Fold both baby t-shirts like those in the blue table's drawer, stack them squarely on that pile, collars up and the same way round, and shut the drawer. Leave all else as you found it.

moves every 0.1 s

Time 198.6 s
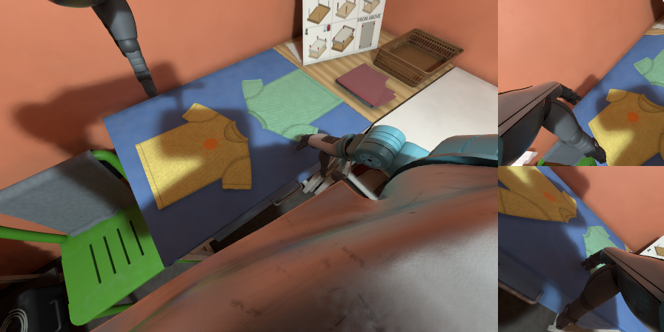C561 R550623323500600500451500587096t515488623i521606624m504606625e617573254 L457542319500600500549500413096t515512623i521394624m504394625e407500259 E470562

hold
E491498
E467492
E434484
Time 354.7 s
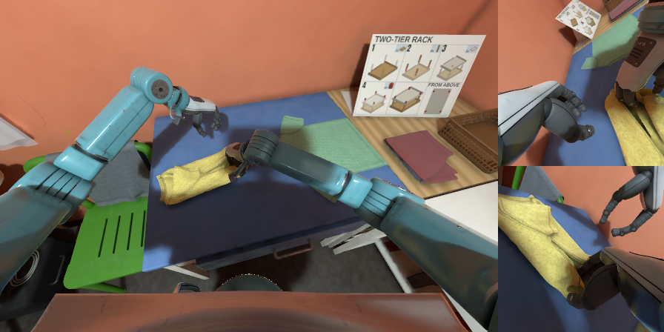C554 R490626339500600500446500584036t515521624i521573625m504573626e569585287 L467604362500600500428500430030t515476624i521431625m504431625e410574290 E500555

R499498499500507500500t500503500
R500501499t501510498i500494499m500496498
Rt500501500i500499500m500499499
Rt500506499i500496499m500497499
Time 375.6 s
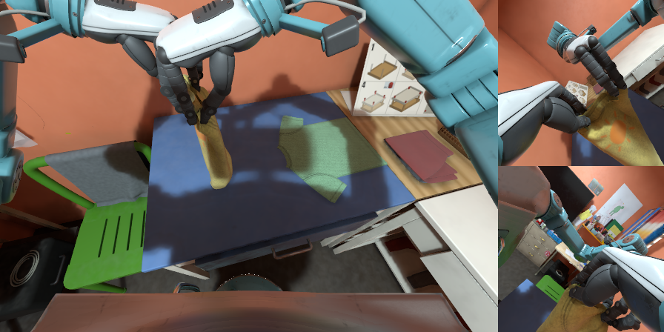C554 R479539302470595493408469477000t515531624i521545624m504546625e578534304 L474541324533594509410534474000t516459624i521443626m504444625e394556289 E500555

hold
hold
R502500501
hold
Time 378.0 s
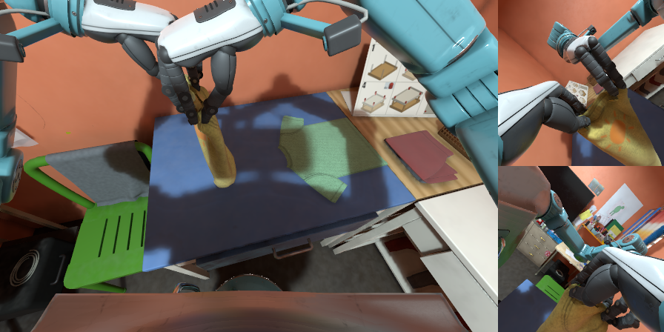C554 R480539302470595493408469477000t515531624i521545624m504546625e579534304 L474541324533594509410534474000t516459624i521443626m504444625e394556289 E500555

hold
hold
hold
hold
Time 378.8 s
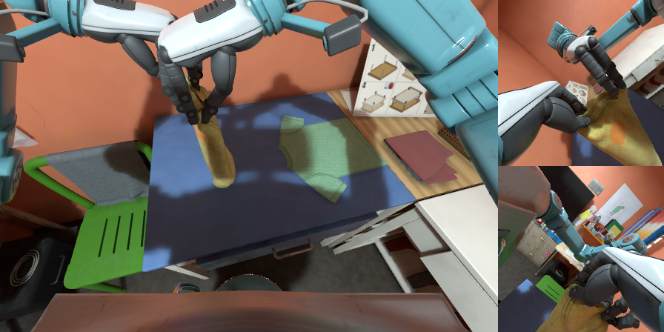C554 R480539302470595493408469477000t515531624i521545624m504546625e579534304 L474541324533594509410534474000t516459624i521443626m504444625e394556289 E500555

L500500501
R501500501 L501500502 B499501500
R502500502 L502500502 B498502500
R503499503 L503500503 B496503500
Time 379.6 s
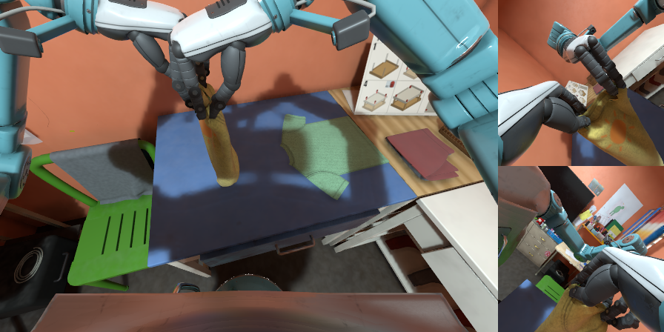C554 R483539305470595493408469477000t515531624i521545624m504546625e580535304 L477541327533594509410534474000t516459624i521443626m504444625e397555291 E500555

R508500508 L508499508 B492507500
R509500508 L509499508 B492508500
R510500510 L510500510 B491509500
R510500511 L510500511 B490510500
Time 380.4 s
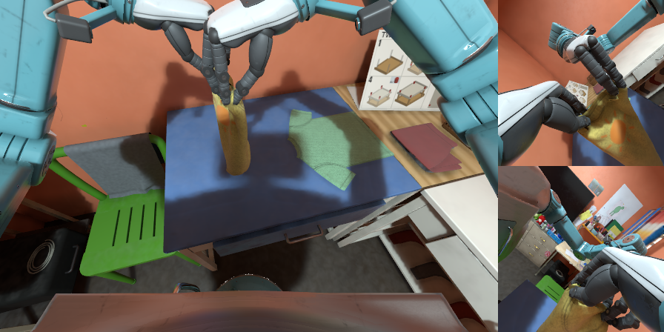C554 R491539314470595493408469477000t515531624i521545624m504546625e585537303 L486541335533594509410534474000t516459624i521443626m504444625e405554297 E500555

R512500512 L512500512 B488512500
R512500512 L512500513 B488512500
R512500513e506497498 L512499513 B488512500
R512500513 L512500512 B488511500
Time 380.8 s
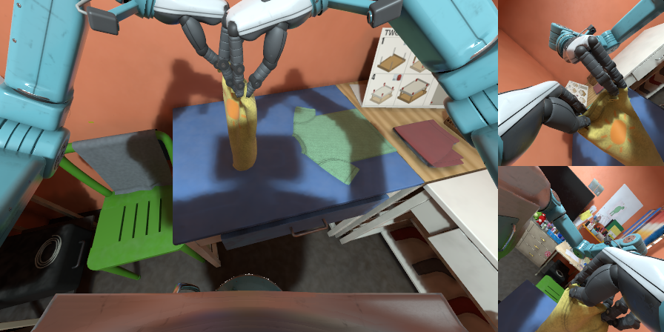C554 R497539319470595493408469477000t515531624i521545624m504546625e587537303 L491541341533594509410534474000t516459624i521443626m504444625e411552300 E500555

R513500512 L512500512 B488511500
R512500511 L512499512 B489511500
R511500512 L511500512 B489511500
R511500512 L511500512 B489511500
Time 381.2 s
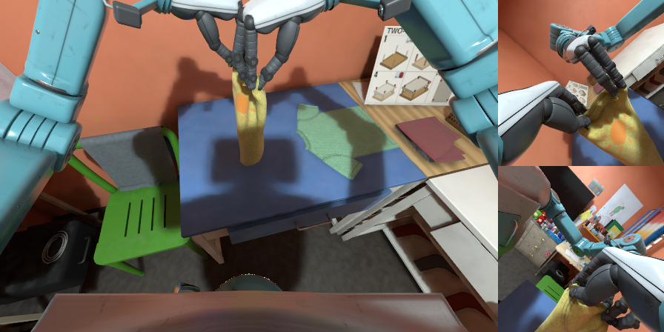C554 R501539323470595493408469477000t515531624i521545624m504546625e588537301 L495541345533594509410534474000t516459624i521443626m504444625e415550302 E500555

R511500511 L511500511 B490510500
R511500510 L510499510 B490509500
R510500510 L510500510 B491509500
R509500509 L509500509 B491509500
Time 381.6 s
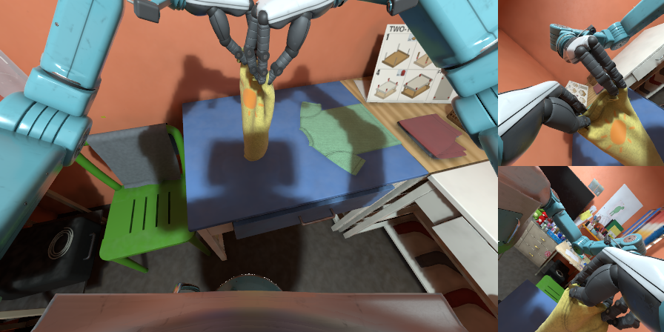C554 R506539328470595493408469477000t515531624i521545624m504546625e589537302 L500541350533594509410534474000t516459624i521443626m504444625e420549304 E500555

R507500508 L507500508 B492508500
R507500507 L507500507 B493506500
R507500506 L507500506 B494505500
R506500506 L506500506 B495505500
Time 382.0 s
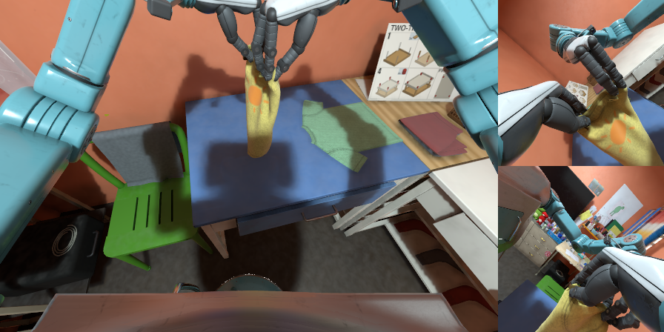C554 R509539331470595492408469477000t515531624i521545624m504546625e589536301 L503541352533594509410534474000t516459624i521443626m504444625e424547305 E500555

R504500505 L504500505 B496504500
R502499503 L502500503 B497503500
R502500502 L502500502 B498502500
hold
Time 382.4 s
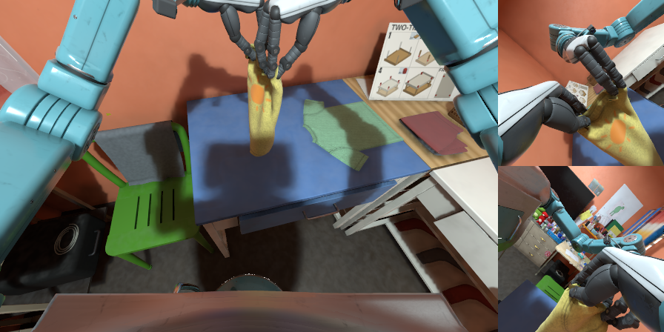C554 R510539332470595493408469477000t515531624i521545624m504546625e588536301 L504541354533594510410534474000t516459624i521443626m504444625e425547305 E500555

hold
hold
hold
L500500500
hold
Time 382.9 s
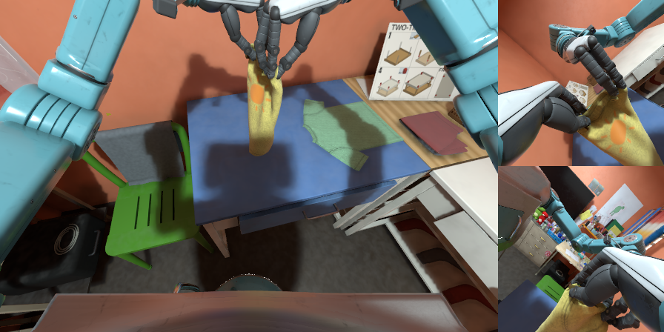C554 R510539332470595493408469477000t515531624i521545624m504546625e588536301 L504541354533594510410534474000t516459624i521443626m504444625e425547305 E500555

hold
hold
hold
hold
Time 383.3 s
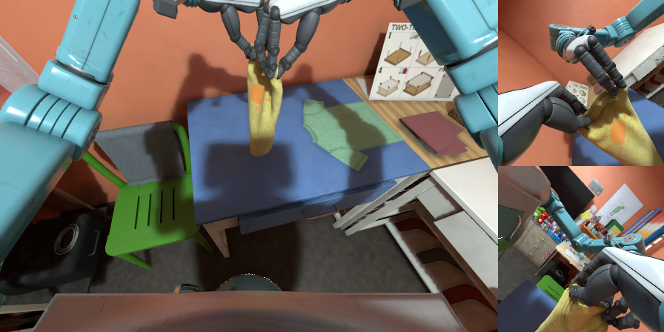C554 R510539332470595493408469477000t515531624i521545624m504546625e588536301 L504541354533594510410534474000t516459624i521443626m504444625e425547305 E500555

hold
hold
R505505488500505499500 L509505489500505501500
R510509476500509497500 L517510478500509501500
R514511469500511497500 L523512472499511502500
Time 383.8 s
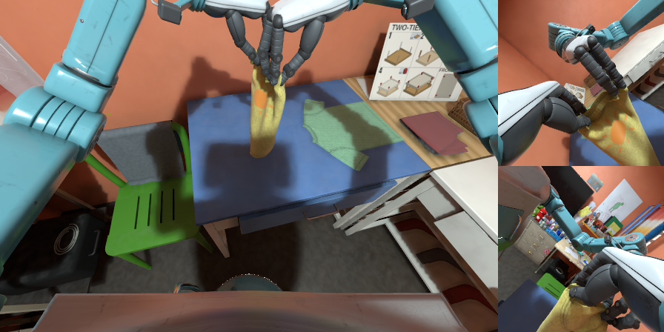C554 R512541328471596495406471483000t515531624i521545624m504546625e594538298 L507543349532594508408533480000t516459624i521443626m504444625e427548305 E500555

R513511470500511497500 L522511472499512502500
R512512471500511497500 L521512473499512501500
R508512473500511497500 L517513474500511501500
R490515482500507495500 L497516483500507502500
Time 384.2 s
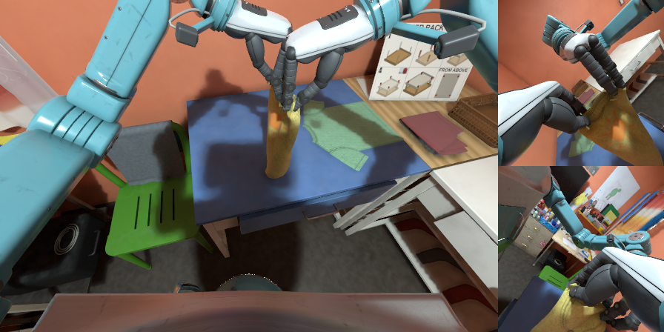C554 R516546316475597500403475498000t515531624i521545624m504546625e606540290 L515548338531595502405531495000t516459624i521443626m504444625e431552305 E500555

R469519493500502493500e483495513 L473518493500503502500
R456521499500500493500 L458521501499500502500
R456521500500500493500 L457521501499500502500
R463521500500500494500 L464521500
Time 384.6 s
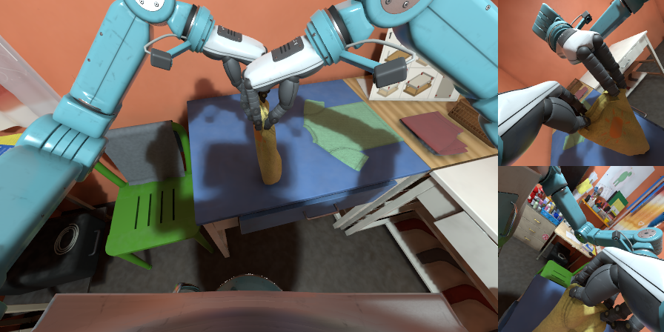C554 R502555314485599500401485501000t515531624i521545624m504546625e596538297 L502556336528596501404528497000t516459624i521443626m504444625e421558301 E500555

R468521500500500495500 L469521500
R471522501500500495500 L471522500
R471522500500500495500 L472522500
R471521500501500495500 L472522500
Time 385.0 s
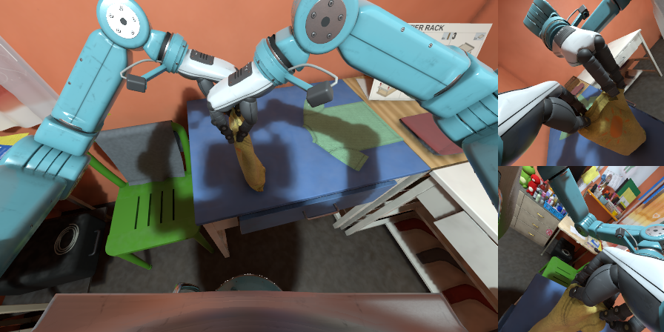C554 R490564314493600499400493500000t515531624i521545624m504546625e584539303 L489566336528596501404528497000t516459624i521443626m504445625e411564295 E500555

R472522500501500496500 L472522500
R473524500501500496500 L473525500
R474527500500500495500e473503505 L475527500
R475527500500500495500 L476528500500500501500
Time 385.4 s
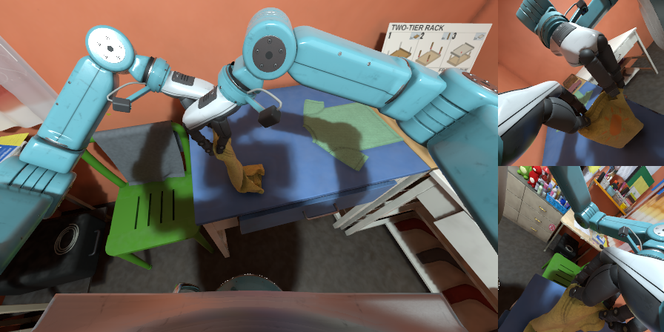C554 R478574314500600500400500500000t515531624i521545624m504546625e572541306 L478576336528596501404528497000t516459624i521443626m504445625e403569289 E500555

R476527500500500496500 L476528500
R476528500501500496500 L476528500
R476528499501500496500 L477528500
R478529499500500496500 L480529500
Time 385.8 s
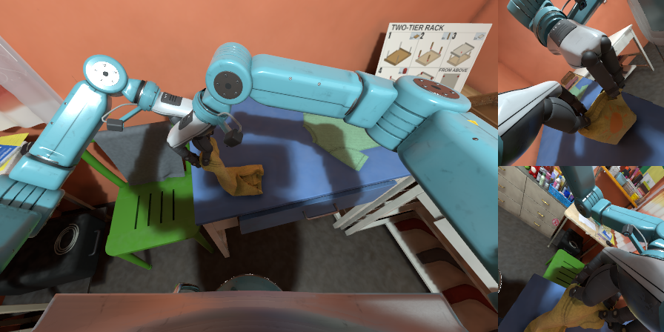C554 R469585314506600500400506500000t515531624i521545624m504546625e560544306 L468587336528596501404528497000t516459624i521443626m504445625e398574282 E500555

R482529500500501497500 L483529500
R485530500500501498500 L485530500
R487528500501500498500 L486528500
R491518500 L491518500
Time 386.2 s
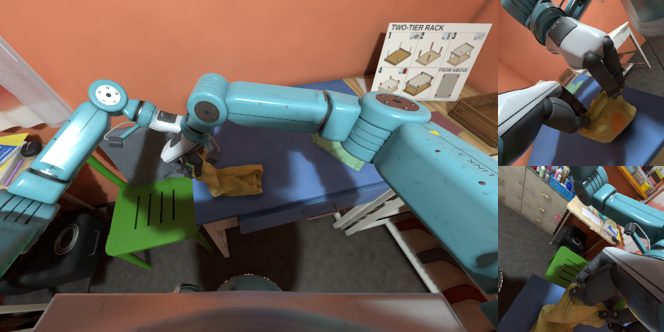C554 R462597314510599500401510500000t515531624i521546624m504546625e552549305 L462600336528596501404528497000t516459624i521443626m504445625e396577277 E500555

hold
hold
hold
R500500500
hold
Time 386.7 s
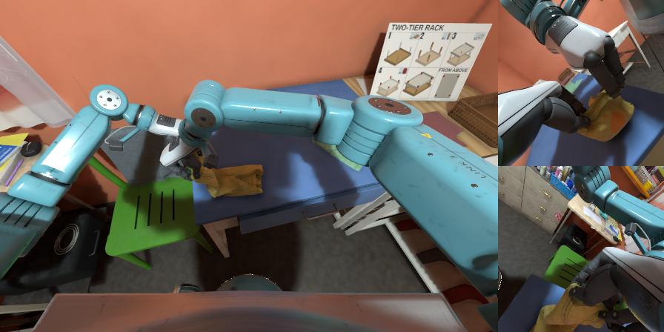C554 R461599315510599500401510500000t515531624i521546624m504546625e551550305 L461601336527596501404527497000t516459624i521443626m504445625e396578276 E500555

R500500500
R499500500
hold
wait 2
R509482500500500503500e514491503 L509482500e500492507
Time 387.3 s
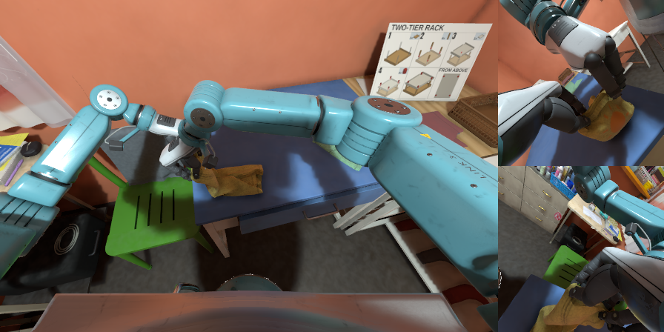C554 R461599315510599500401510500000t515531624i521546624m504546625e550550305 L461601336527596501404527497000t516459624i521443626m504445625e396578276 E500555

R519463500500500506500e529485505 L518463501
R525452500500500508500e535483505 L523452501
R524454500499500508500e533486502 L523454500
R523454500499500508500 L521454500
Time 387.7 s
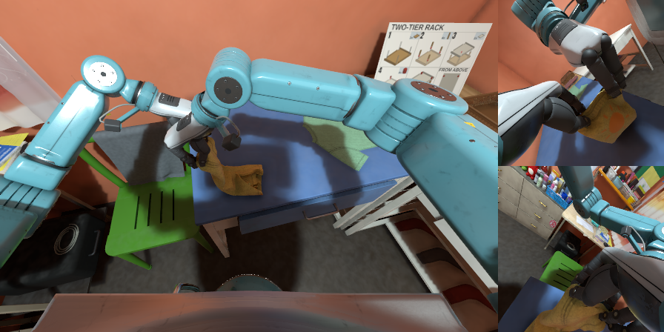C554 R469582314500600500400500500000t515531624i521546624m504546625e563544306 L469584336527596501404527497000t516459624i521443626m504445625e398572283 E500555

R524454501500500508500 L522454500
R527457505499497508500 L524457504500497499500
R530460510498493508500 L524460510500493498500
R532462513498491508500 L523461513500491497500
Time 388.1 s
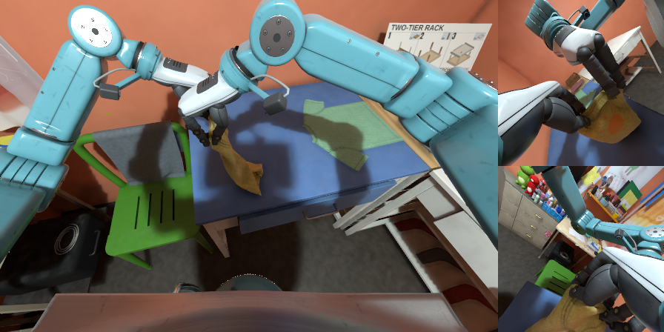C554 R479564316488599499401488496000t515531624i521546624m504546625e575541305 L479566338528596502404528493000t516459624i521443626m504445625e404564292 E500555

R532462514499491508500 L524461512501492497500
R532461514499492508500 L525461511501492497500
R532461514499492508500 L524461512501491497500
R532462514499492508500 L524461512500491497500i498526487
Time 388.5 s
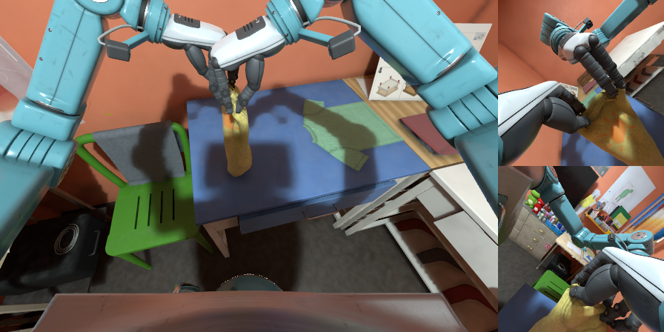C554 R491550321478597496404477486000t516531624i521546624m504546625e583539303 L488552343531595506407531483000t516459624i521443626m504444625e411556299 E500555

R530465513499492507500e510490497 L522464511500492497500
R519477508499495504500 L515477507
L505491502501498499500
hold
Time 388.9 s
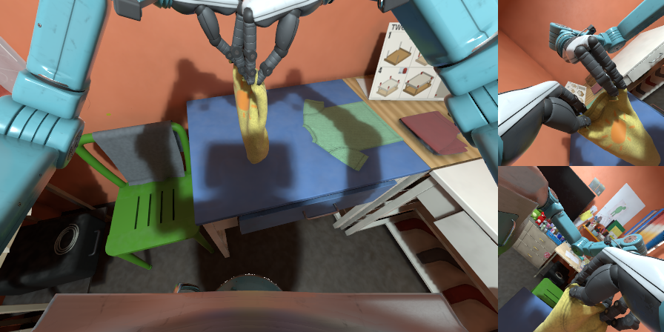C554 R501538325470595493408469478000t516532624i521546624m504546625e586536302 L495540346533594509409534475000t516459624i522444626m504444625e417549303 E500555

R499500500500500500500 L499500500
hold
hold
hold
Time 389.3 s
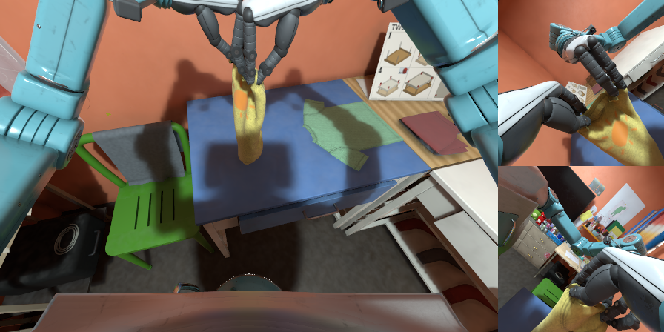C554 R500538325470595493408469477000t516532624i521546624m504546625e586536302 L495540346533594509410534474000t516459624i522444626m504444625e417549302 E500555

hold
B502498500
B509491500
B520481500
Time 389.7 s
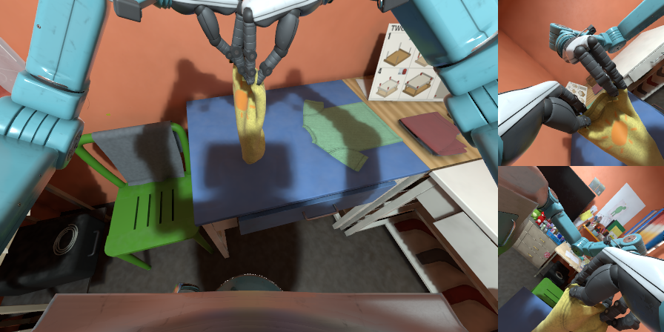C554 R501538325470595493407470477000t516532624i521546624m504546625e586536303 L495540346533594509410535475000t516459624i522444626m504444625e417550303 E500555

B530470500
B538463500
B541460500
B541460500
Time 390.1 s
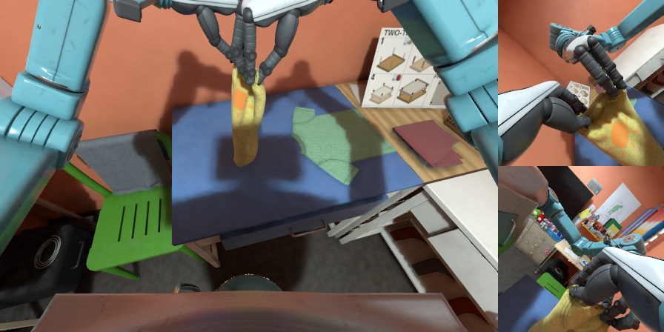C554 R500538325470595493408469478000t516532624i521546624m504546625e586536302 L495540346533594509410534475000t516459624i522444626m504444625e416550302 E500555

B537464500
B531471500
B521479500
B510490500
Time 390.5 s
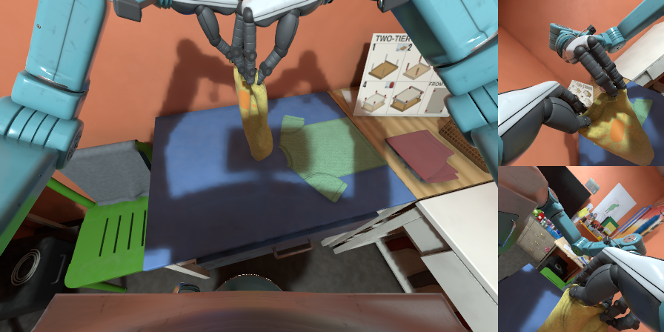C554 R500538325470595493408469478000t516532624i521546624m504546625e585536302 L495540346533594509410534474000t516459624i522444626m504444625e416549302 E500555

hold
hold
hold
hold
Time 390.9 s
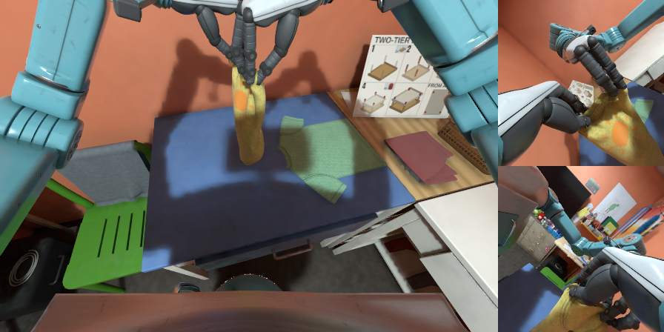C554 R500538325470595493408469478000t516532624i521546624m504546625e586536302 L495540346533594509410535475000t516459624i522444626m504444625e417550303 E500555

hold
hold
hold
hold
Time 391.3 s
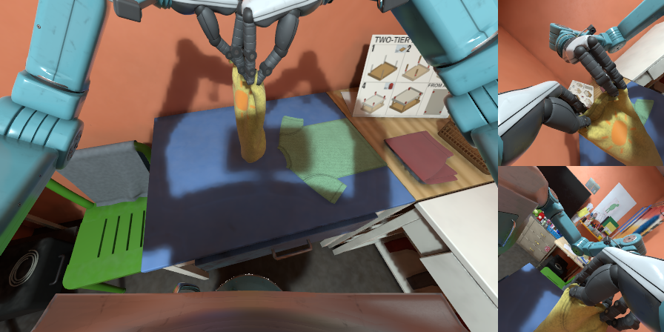C554 R500538325470595493408469478000t516532624i521546624m504546625e586536302 L495540346533594509410534475000t516459624i522444626m504444625e417550303 E500555

hold
hold
hold
R487476496499500504500 L485476496501500498500
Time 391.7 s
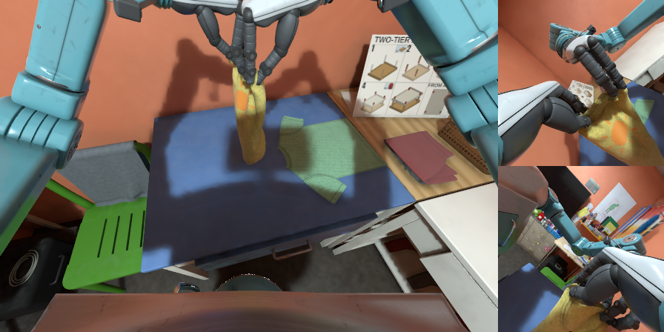C554 R500538325470595493408469478000t516532624i521546624m504546625e586536302 L495540346533594509410534475000t516459624i522444626m504444625e417550302 E500555

R484462495498500507500 L481462494501500497500
R530501506499500506500 L527501507501500497500
R574548518e552536477 L573548519
R527518508499500501500 L528518507
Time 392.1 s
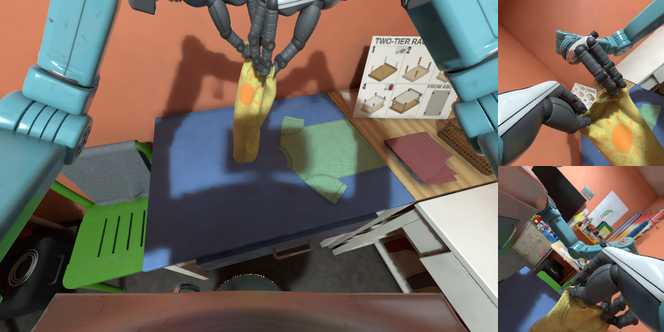C554 R511539328463593492410462478000t516532624i521546624m504546625e594541299 L505540349537593510411538475000t516459624i522444626m504444625e424550305 E500555

R451462488 L453462487
R471483491 L472483493
R543538509e534523483 L544539511
R529516509 L531518507
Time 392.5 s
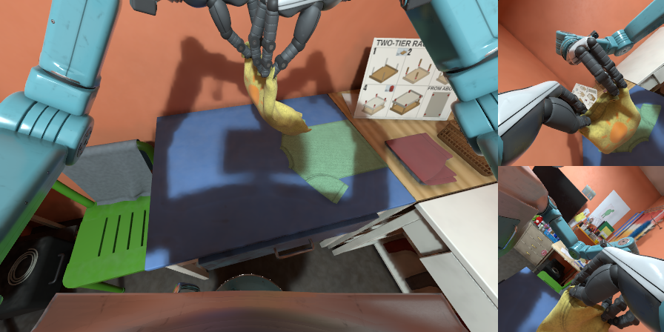C554 R511539328464593492410463478000t516532624i521546624m504546625e595541300 L506540349537592510411539475000t516459624i522444626m504444625e426550305 E500555

R458462490 L458463489
R469482489 L469482492
R538537507e532524484 L540537510
R529516509e513508495 L531518507
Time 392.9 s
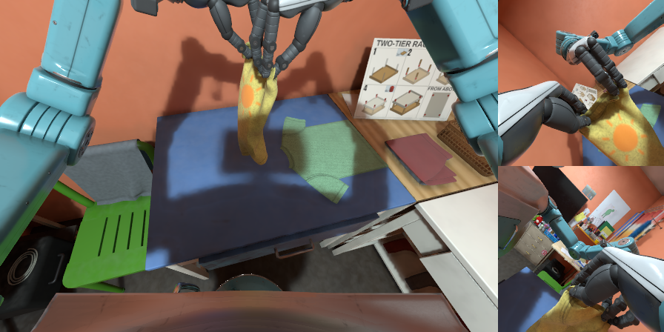C554 R512539328465593492409464478000t516532624i521546624m504546625e595541300 L506540349537592510411539475000t516459624i522444626m504444625e427550305 E500555

R459462491e464471516 L459463490
R468482489e488488506 L467481493
R541540507 L542540510
R555540515 L556541513
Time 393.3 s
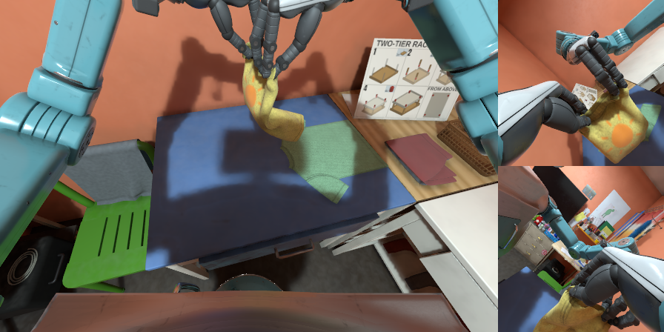C554 R512539328465593492409464478000t516532624i521546624m504546625e596541300 L507541350538592510411539475000t516459624i522444626m504444625e428551306 E500555

R496499500 L496499498e486499497
R455478487 L455478489
R471488490 L471488493
hold
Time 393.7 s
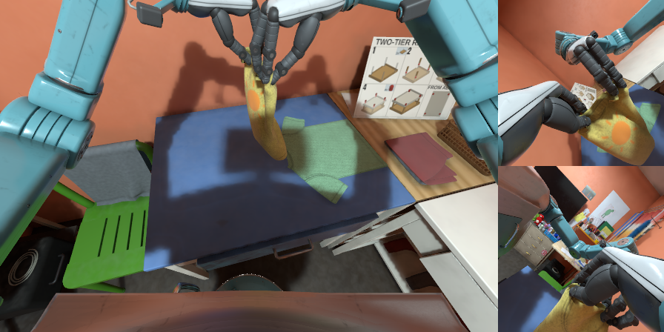C554 R507538327464593491410463478000t516532624i521546624m504546625e593540301 L502540348537592511411539475000t516459624i522444626m504444625e423551304 E500555

hold
hold
hold
hold
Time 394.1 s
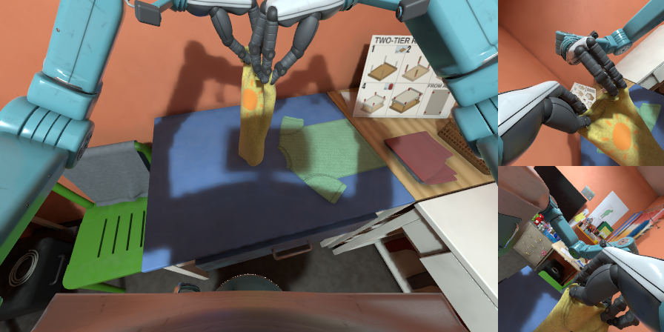C554 R507538326464593491410463478000t516532624i521546624m504546625e591540300 L501540348537592510411538475000t516459624i522444626m504444625e421550304 E500555

hold
hold
hold
L500500500
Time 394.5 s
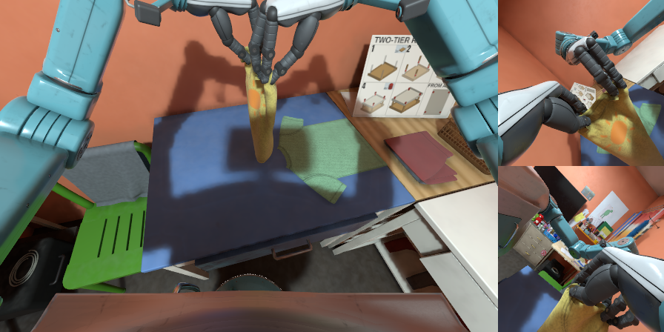C554 R507538326464593491410462478000t516532624i521546624m504546625e591540300 L501540348536593510411538475000t516459624i522444626m504444625e420550303 E500555

hold
hold
hold
hold
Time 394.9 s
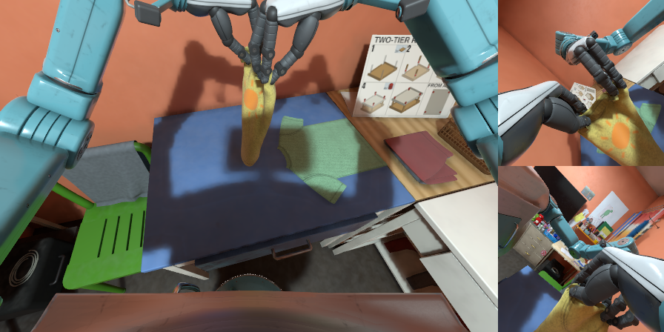C554 R507538326463593491410462478000t516532624i521546624m504546625e590540300 L501540348536593510411538475000t516459624i522444626m504444625e420550303 E500555

hold
hold
hold
hold
